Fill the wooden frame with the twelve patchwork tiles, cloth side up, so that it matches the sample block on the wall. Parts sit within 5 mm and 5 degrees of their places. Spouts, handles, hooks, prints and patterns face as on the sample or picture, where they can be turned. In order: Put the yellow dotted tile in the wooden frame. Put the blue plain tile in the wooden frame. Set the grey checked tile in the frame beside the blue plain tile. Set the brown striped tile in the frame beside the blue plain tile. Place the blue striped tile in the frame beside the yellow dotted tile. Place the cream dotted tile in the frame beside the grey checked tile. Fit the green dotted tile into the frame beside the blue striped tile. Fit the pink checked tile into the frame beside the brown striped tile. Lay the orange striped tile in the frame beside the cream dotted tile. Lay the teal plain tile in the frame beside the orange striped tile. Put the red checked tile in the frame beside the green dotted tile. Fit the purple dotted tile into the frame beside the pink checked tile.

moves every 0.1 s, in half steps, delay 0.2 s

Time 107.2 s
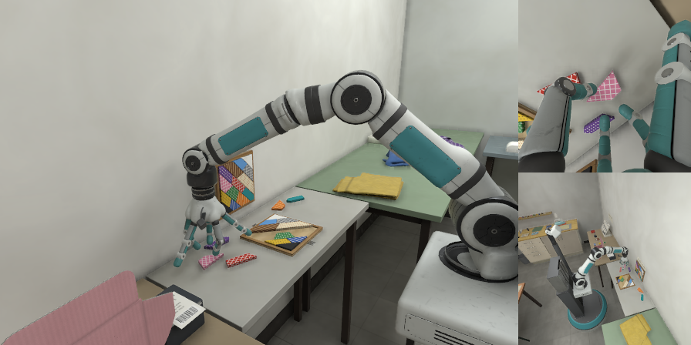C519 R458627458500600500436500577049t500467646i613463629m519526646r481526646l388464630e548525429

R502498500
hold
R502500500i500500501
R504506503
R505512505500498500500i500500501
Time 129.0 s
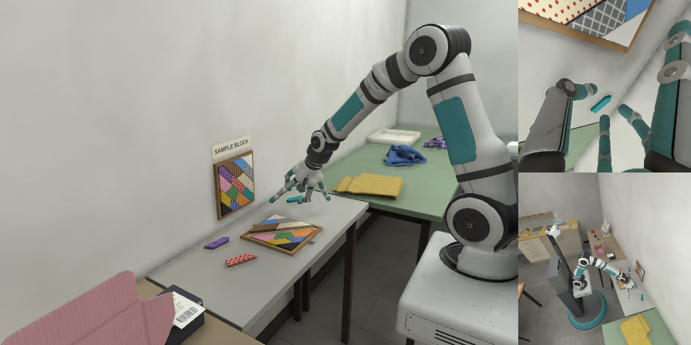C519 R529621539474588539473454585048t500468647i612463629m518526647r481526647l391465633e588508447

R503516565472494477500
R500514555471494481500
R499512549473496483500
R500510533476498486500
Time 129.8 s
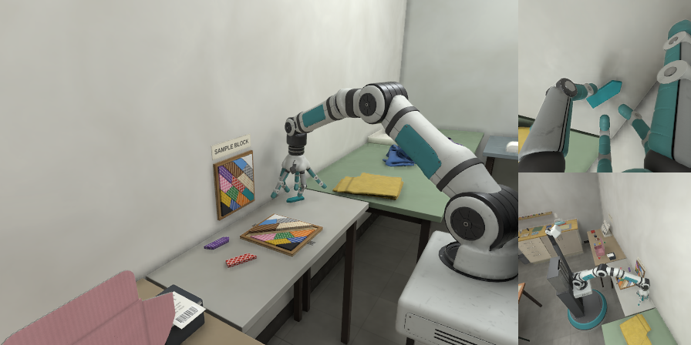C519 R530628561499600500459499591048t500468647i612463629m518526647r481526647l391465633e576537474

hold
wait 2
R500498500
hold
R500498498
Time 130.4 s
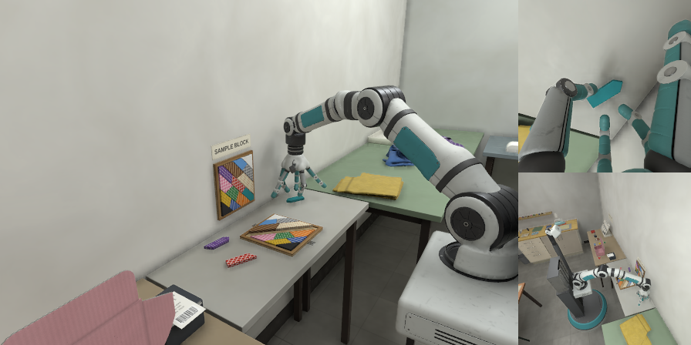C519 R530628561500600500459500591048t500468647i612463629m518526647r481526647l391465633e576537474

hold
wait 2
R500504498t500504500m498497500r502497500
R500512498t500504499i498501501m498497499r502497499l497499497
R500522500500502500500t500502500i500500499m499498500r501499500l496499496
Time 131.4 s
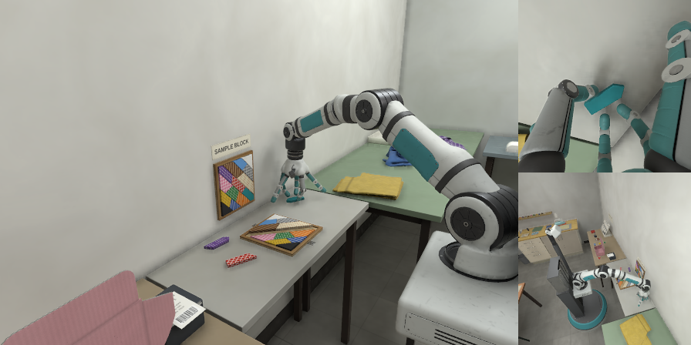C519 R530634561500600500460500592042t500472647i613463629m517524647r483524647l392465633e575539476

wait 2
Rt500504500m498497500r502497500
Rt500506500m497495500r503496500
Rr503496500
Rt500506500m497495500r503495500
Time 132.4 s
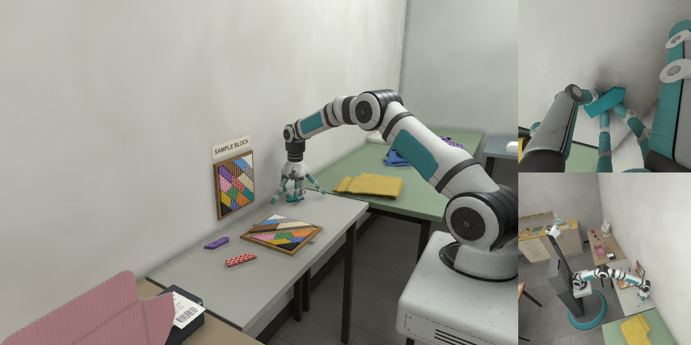C519 R530634561500600500460500592028t500479648i613464629m513518648r487518648l392465633e575539476

R500496498t500504498i495501504l499499499
R500482500i495502504m499498499r501498499
R502466498i497501503l499500499
R503454496504498503500
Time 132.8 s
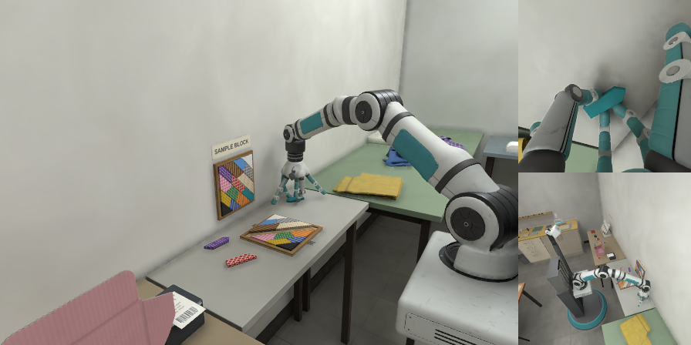C519 R529634561500600500460500592028t500479647i609464632m513518647r487518647l392465634e575539476

R501454492511492506500i497501503
R501460482519482507500l499500499
R503464470527466509500
R503464458533450510500
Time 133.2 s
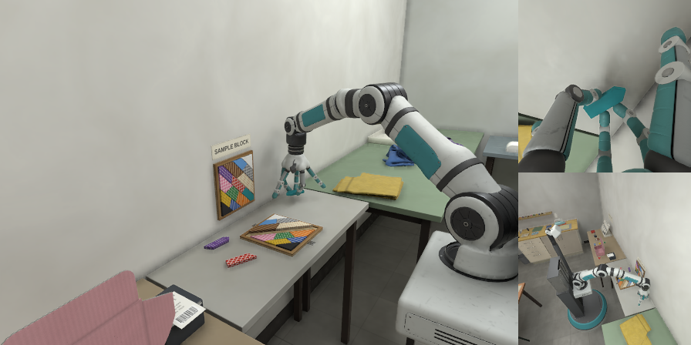C519 R530626561498600504457496590028t500479647i607465634m513518647r487518647l394466635e577533472

R504466446537438507500
R506468434545428500500
R507470428548420494500
R505474426547418488500
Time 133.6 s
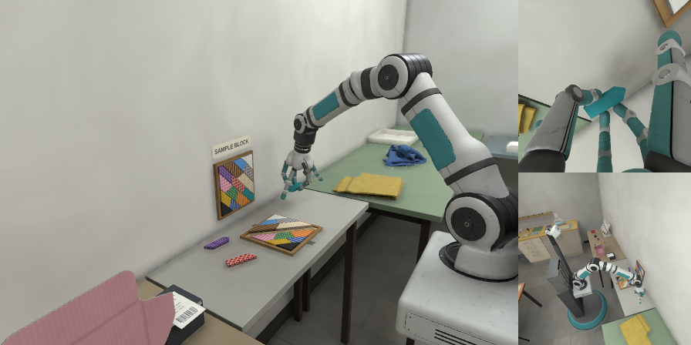C519 R530618551484595528425470559028t500479647i605466636m513518647r487518647l396466637e586511451

R505484426544420479500
R505490428539422472500
R502498429532424469500
R504506430525424464500
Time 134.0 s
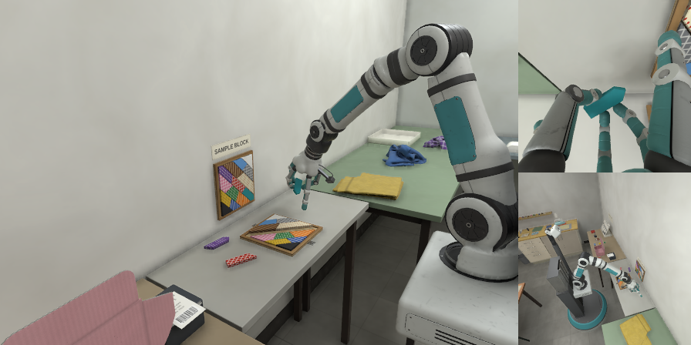C519 R530613535471584546405471493028t500479647i605466636m513518647r487518647l396466637e594501434

R504512430516422458500
R502518433508422455500
R501524435500422453500
R501528435494420452500
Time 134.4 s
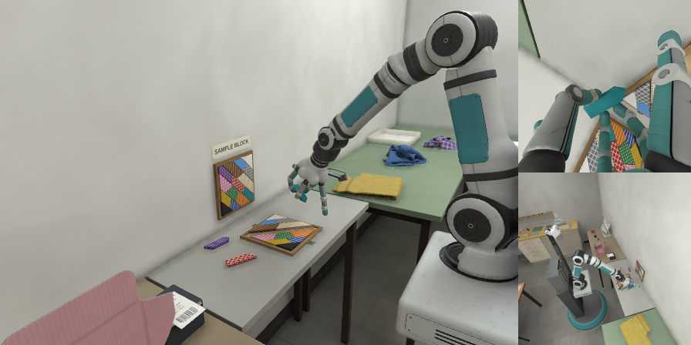C519 R531615520469585542422503437028t500479647i605466636m513518647r487518647l396466637e597499428

R501530435488420453500
R500532441481424458500
R501530451478434466500
R500526464479448472500
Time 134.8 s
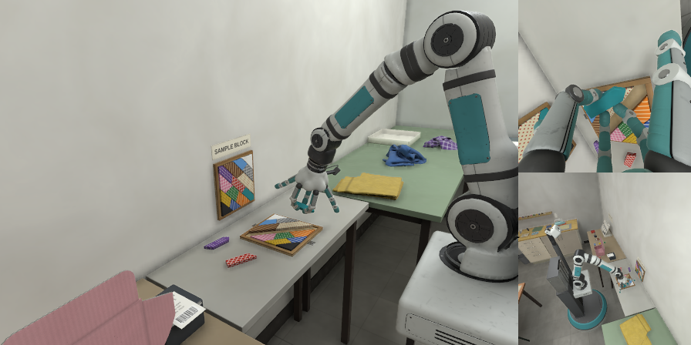C519 R531621506480595524469517407028t500479647i605466636m513518647r487518647l396466637e594499428

R500522476481464478500
R500514486486482487500
R501506494491494494500
R502502498496498497500
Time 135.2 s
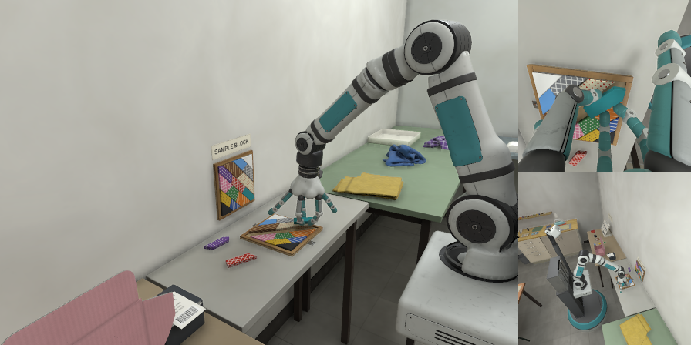C519 R531628497498600503513503401028t500479647i605466636m513518647r487518647l396466637e586503435

hold
hold
hold
hold
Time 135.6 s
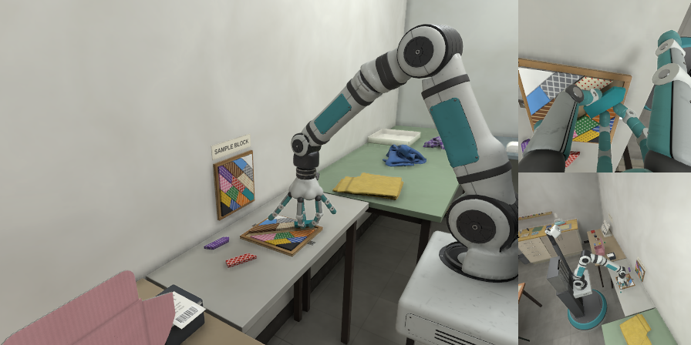C519 R531628496500600500515500401028t500479647i605466636m513518647r487518647l396466637e586504436

hold
Rm500497499
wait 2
R504502501
R504504503
R504506503498500502500
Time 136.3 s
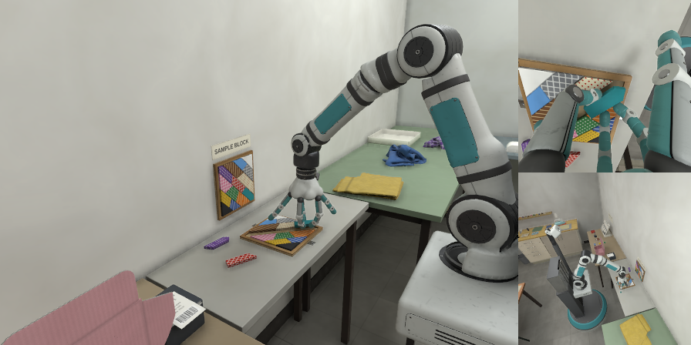C519 R531629496500600500515500401028t500479647i605466636m514518647r487518647l396466637e586504436

R504506501
R504506501
R502504500
hold
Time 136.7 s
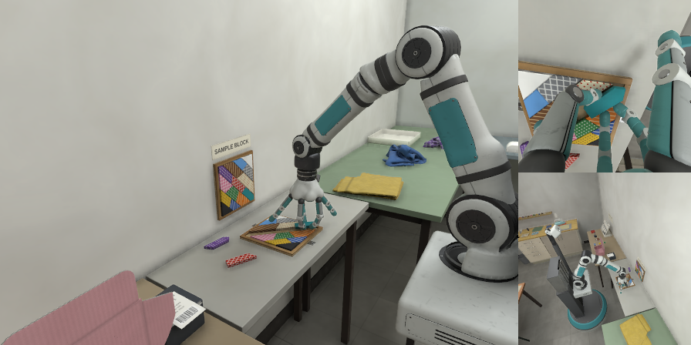C519 R532630497499600499515499401028t500479647i605466636m514518647r487518647l396466637e585505437

hold
R502500498500498500500t500503498m499498499l497499498
Rt500501500m500499500r500499500l499500499
Rt500499500m500501500r500501500l501500500
Rm501501500r499501500l501500501
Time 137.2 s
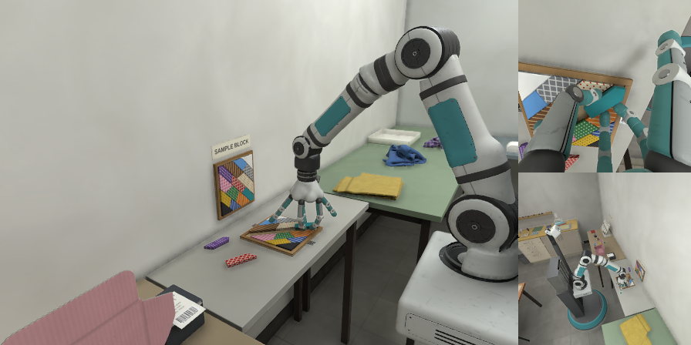C519 R532631497499600499516499401028t500479647i605466636m514518647r487518647l395466636e585505438

Rt500499500
Rt500498500m501501500r499501500
Rt500496500m502502500r498502500
Rt500496500m503503500
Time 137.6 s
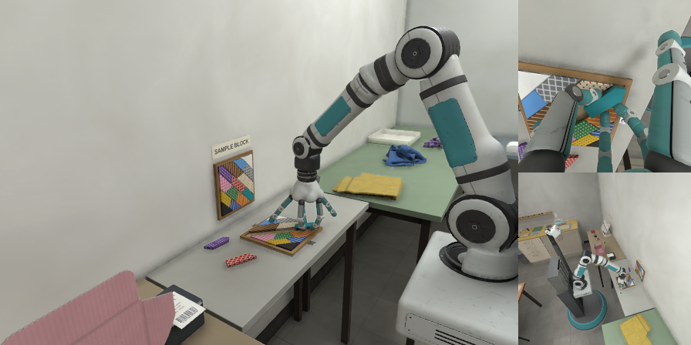C519 R532631497499600499516499401030t500478647i605466636m514519647r487520647l395466636e585505438

Rt500496501r499501500
hold
hold
Rm499499500
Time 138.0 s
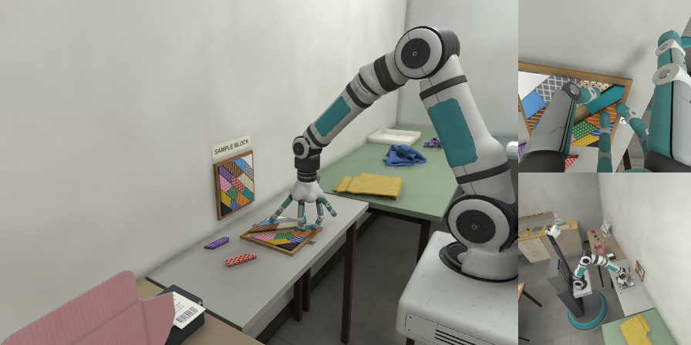C519 R532631497499600499516499401036t500475647i605466636m517522647r485521647l395466636e585505438

R500498500
R500492500
R500484498502500502500
R494478491512498510500i503499497r500499500l497499497
R481476478523496518500t500501499i506498495m499499500l494498495
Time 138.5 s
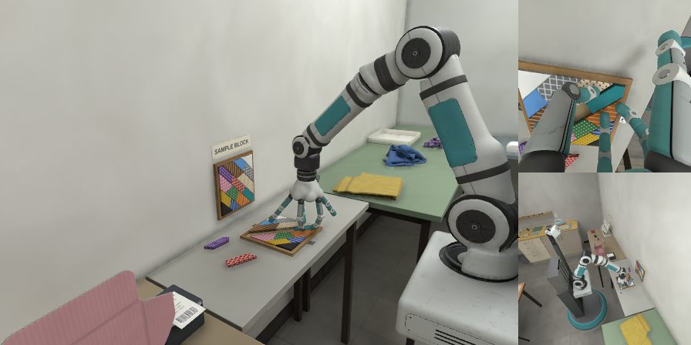C519 R531629497499600499516500401036t500474648i605466636m516521647r485521647l395466636e586504437

R458476460531492530500i507498494l493498494
R437480444534486539500
R424486434532484538500t500501500i503499497l497499497
R417490428524482535500
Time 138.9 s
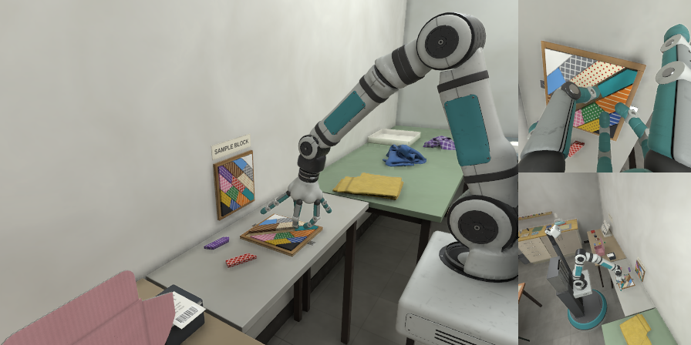C519 R522624489477595520519525405035t500475647i611464631m515520647r485520647l389464631e593499424

R413496428509480520500
R411500429497482504500l497499497
R407508431487482483500
R408512433478482466500
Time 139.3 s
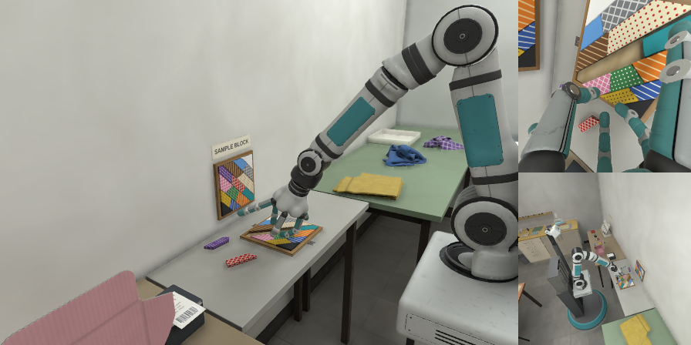C519 R502623474461589525527537411034t500475647i612464629m515520647r485520647l390464632e591499420

R416514438475482457500
R430514447477486455500
R453510465482490462500
R477506484488496474500
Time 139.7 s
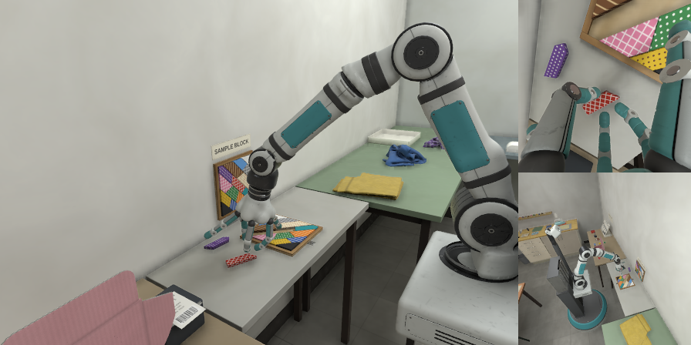C519 R484627460488599506545511412034t500475647i612464629m515520647r485520647l388464630e570507425

R495500495494498487500
R500498500
hold
hold
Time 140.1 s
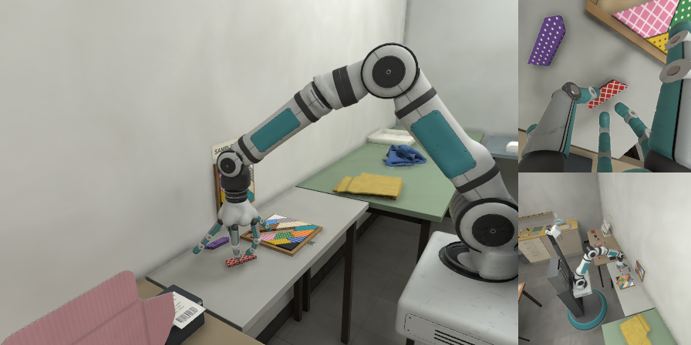C519 R481628457500600500548500413034t500475647i612464629m515520647r485520647l388464630e563512426

R502506500t500499500m500501500r500501500
R502514500500502502500t500496500m502503500r498503500
R502522500
R502524500
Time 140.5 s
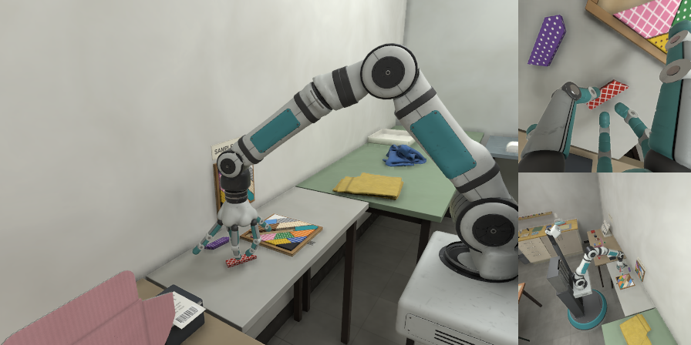C519 R481629457500600500548500412036t500474647i612464629m515520647r485521647l388464630e562513427

R502522500
R500514500
R502506500
hold
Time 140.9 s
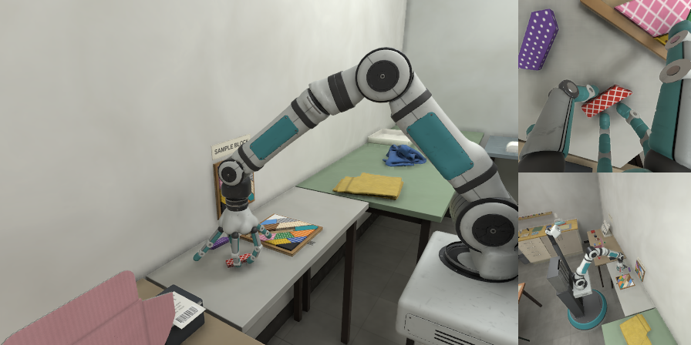C519 R481634457500600500548500412041t500471647i612464629m517523647r483523647l388464630e560514428

hold
Rt500504500m497497500r503497500l499500499
Rt500506500m496496500r503495500
hold
Rt500506500m497495500r503495500
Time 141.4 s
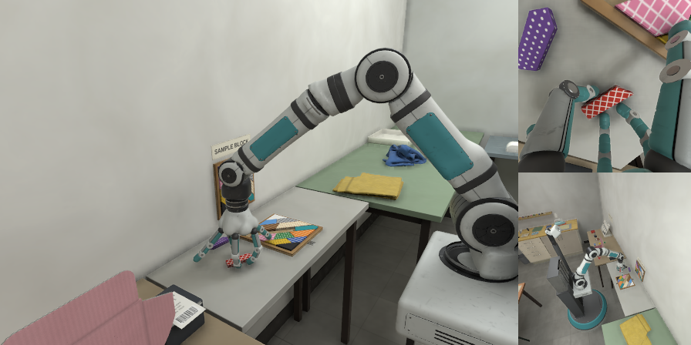C519 R481634457500600500548500412036t500475647i612464629m515521647r485521647l389464631e560514428

Rt500506500m497495500r503495500l498499498
Rt500506500m497495500r504495500
Rt500503498m498498498r502498498
Rt500504497i497501503m498497497r502497497l501500501
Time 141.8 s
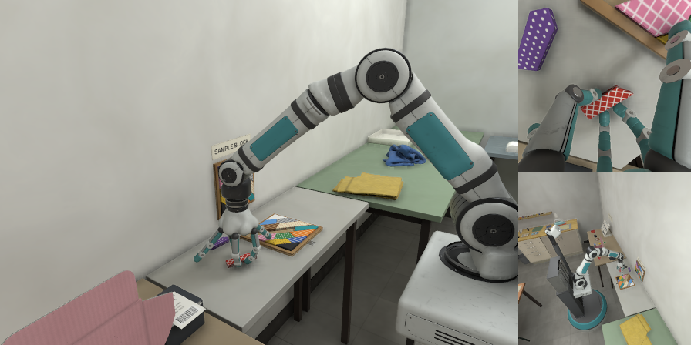C519 R481634457500600500548500412027t500479648i612464629m513518648r487518648l389464631e560514428

R502496500i495501504l502501502
R502484500i494502505m499498499r501498499l503501503
R502468500500502502500i495502504
R502458500501502504500
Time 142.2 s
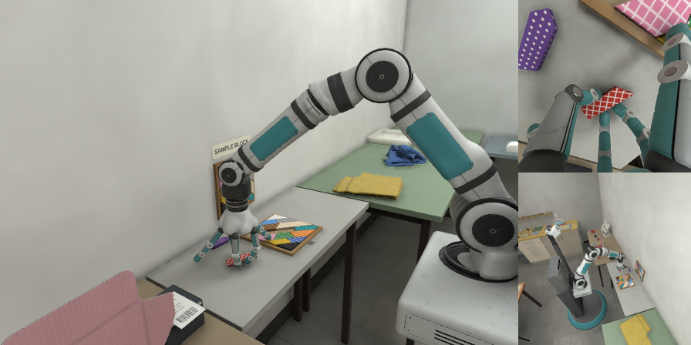C519 R481633457500600500548500412027t500479647i608465633m512518646r487518647l390464632e561514427

R506460503503506507500i497501502l502500501
R509468506504514513500
R512474510505528519500
R518474515504542525500t500503499m498497499r502497499l503501502
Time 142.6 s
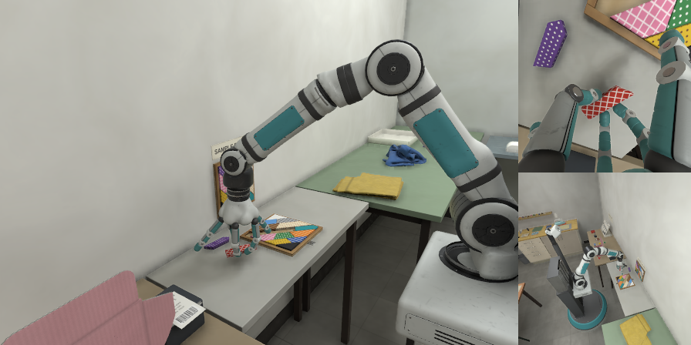C519 R482626458494600502542505409028t500479647i604466636m513518647r487518647l393465634e567509425

R522474522501558529500
R528472527498572534500
R531474530493580537500
R533476532489584539500
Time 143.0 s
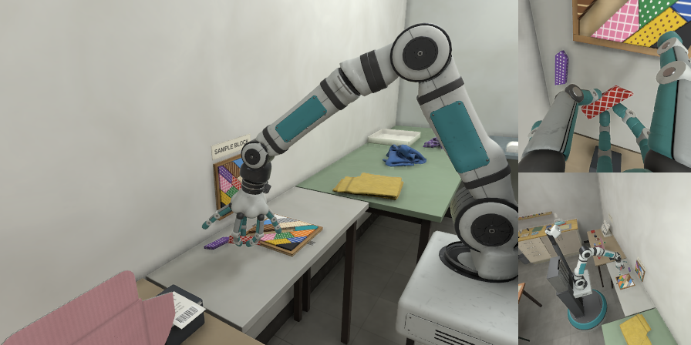C519 R485620463475596510498510401027t500479647i604466636m512518647r487518647l395466636e579503422

R533480534483586538500
R533484534477586537500
R533488534474584534500
R533492534470582531500
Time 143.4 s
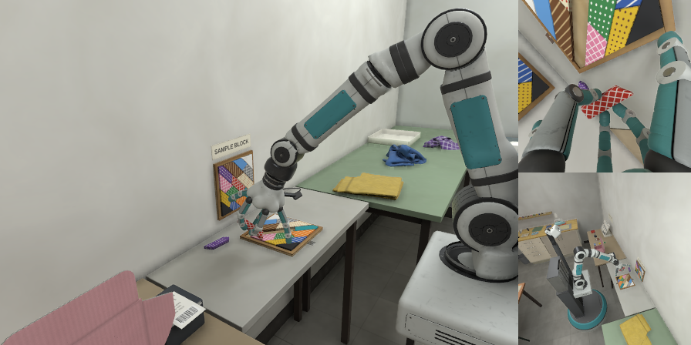C519 R492616471458588521438489423027t500479647i604466636m512518647r487518647l395466636e590499419

R533498534467582527500
R531502534464582522500
R530508536461582515500
R530512536458582509500
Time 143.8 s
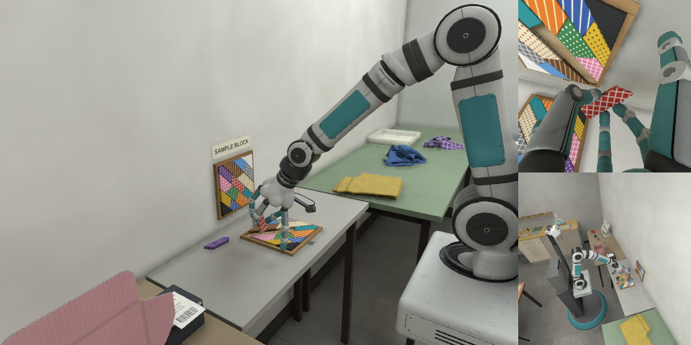C519 R498615478456585528411460479027t500479647i604466636m512518647r487518647l395466636e594498419

R528516537457584504500
R528520537455588500500
R528522535458588495500m499497498r501497498
R528524535461586491500
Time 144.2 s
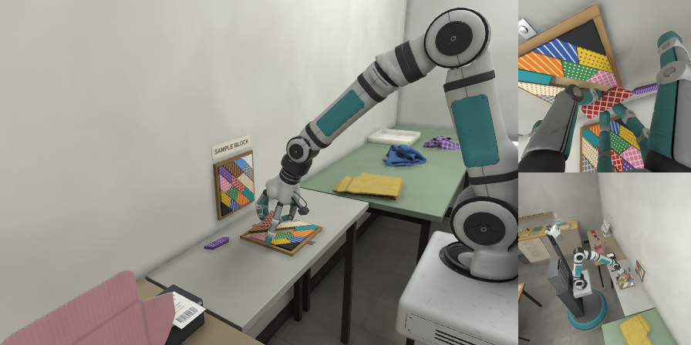C519 R504618485467591524418459541027t500479647i604466636m512518647r487518647l395466636e591499422

R525524533466578488500
R521522528472568485500
R517520521477556484500
R512518514482540485500
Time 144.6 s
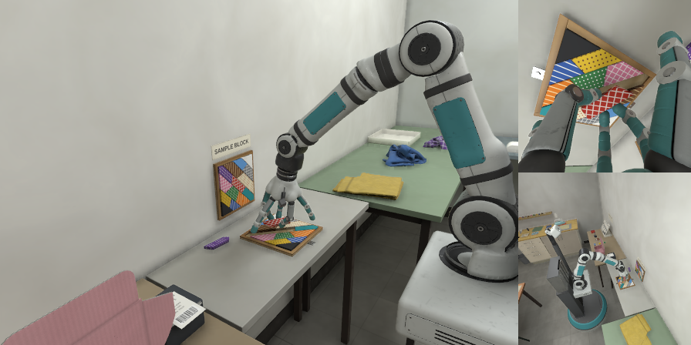C519 R511625493488599510464486592027t500479647i604466636m513517646r487517646l395466636e582504433

R508512510488524488500
R505506507491512492500
R504504503
R502502500498502498500
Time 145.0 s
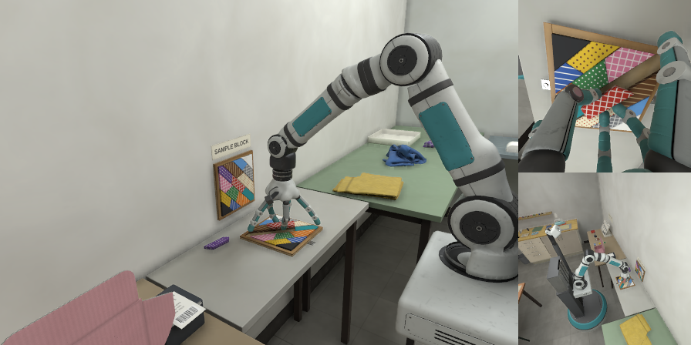C519 R512628495499600501484499599027t500479647i604466636m513517646r487517646l395466636e577508439

hold
Rt500504498m500498500r500498500
hold
R500498500499500504500
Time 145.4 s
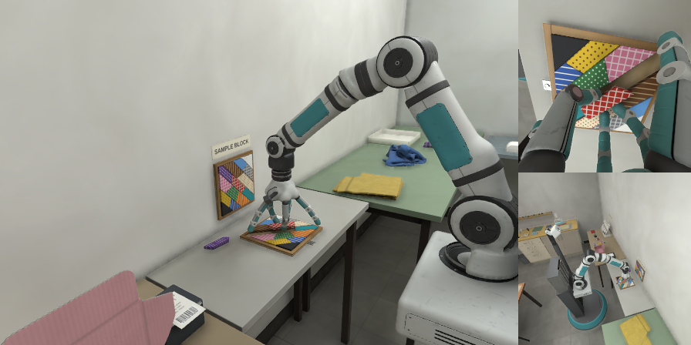C519 R513628495500600500485500599027t500479647i604466636m513517646r487517646l395466636e576509439

R500500498499500506500
R502504498499500506500
R500506498501500506500
R500506500499500506500
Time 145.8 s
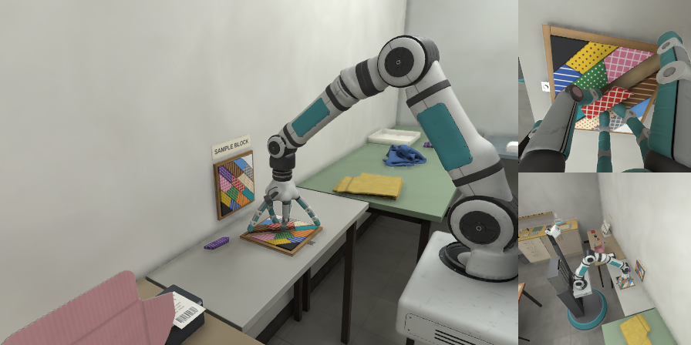C519 R512629495497600499485500599028t500479647i604466636m513518647r487518647l395466636e577508439

R500504500
R502502500
R504498499
R506498499
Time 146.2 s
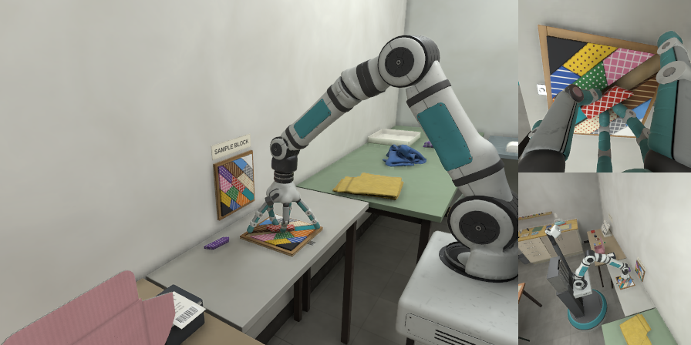C519 R512630495494600499485500599028t500479647i604466636m513518647r487518647l395466636e577509439

R508498501
Rm499497498r501497498
hold
hold
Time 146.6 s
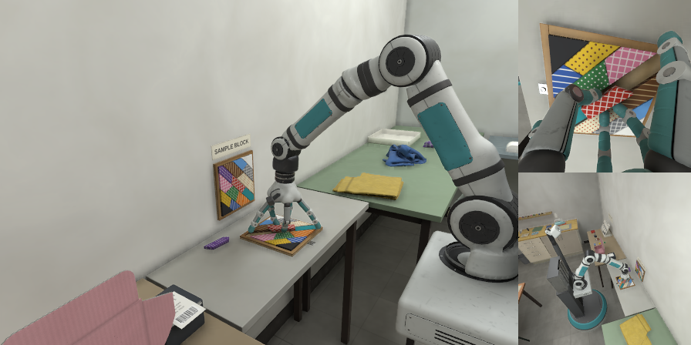C519 R513630495494600499485500599028t500479647i604466636m513518647r487518647l395466636e577508439

Rt500502499m499499500r501499500
Rt500501500m500500501r500500501
Rt500499500m501501501r499501501
hold
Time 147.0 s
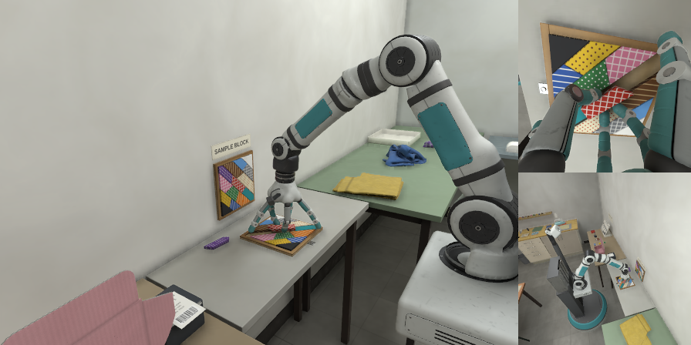C519 R513630495494600499485500599028t500479647i604466636m513518647r487518647l395466636e577508439

Rt500499500m501501500r499501500
Rt500499500
Rt500498500m502502500r498502500
Ri502499498m501501499r499501499l498499498
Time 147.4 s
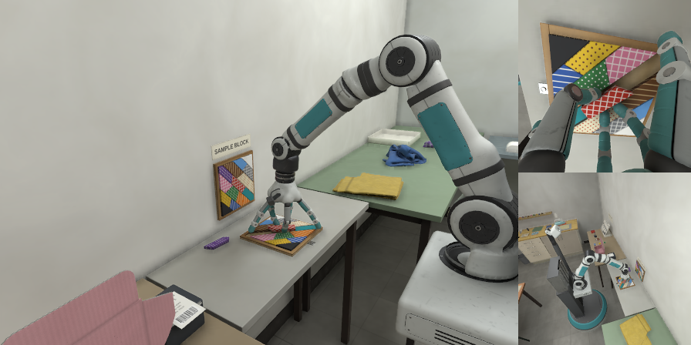C519 R513630495494600499485500599031t500477647i604466636m514519647r486519647l395466636e577508439

Ri506498496l495499496
Rt500500499i506498496l494498495
Ri506498496l495499496
Ri503499497l496499497
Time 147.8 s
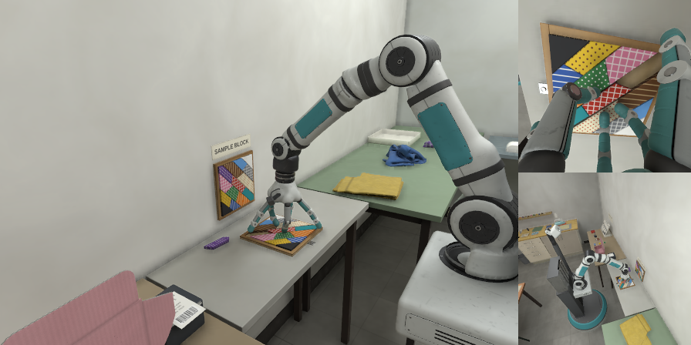C519 R513630495494600499485500599034t500476647i610464632m515520646r485520647l392465633e577508439

R502494500l497499498
R502488500502500500500i503499497
R492478499506500503500
R474470497511500508500
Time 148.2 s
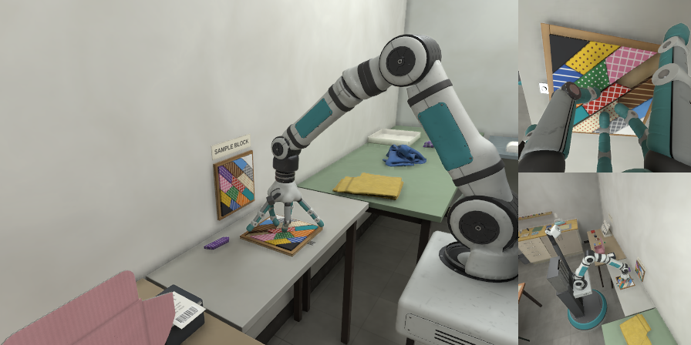C519 R513629495494600500485500599033t500476646i610464632m515520646r485520647l387463629e578508439

R455470500512498510500
R437476501513496508500
R427486501509496495500
R423494500505496472500
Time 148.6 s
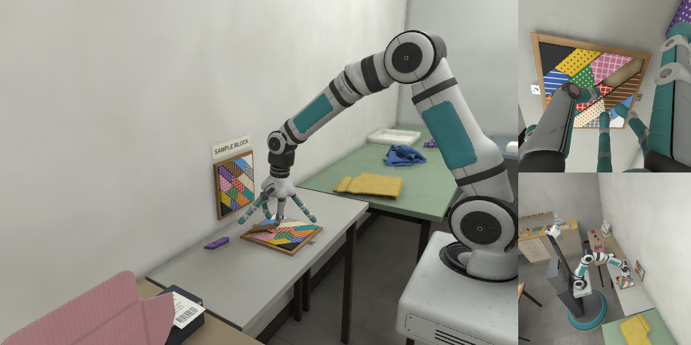C519 R503624495489599508484490598033t500476646i612464630m515520646r485520647l387463629e577507436

R433500500503498458500
R451504499503500458500
R474502499504500468500
R492500501
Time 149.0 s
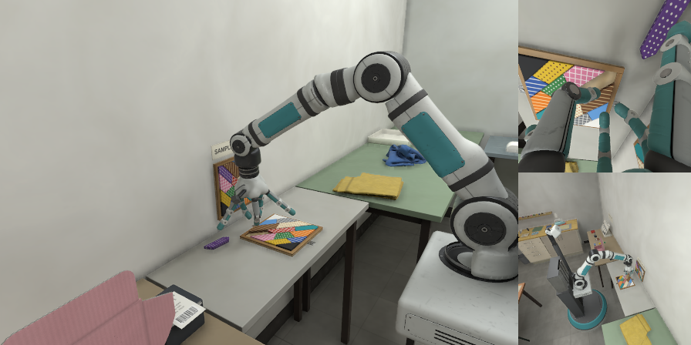C519 R489623495515598511480492598033t500476646i612464630m515520646r485520647l387463629e559519440

hold
hold
hold
R502504500500500500500t500496500m502503500r498503500
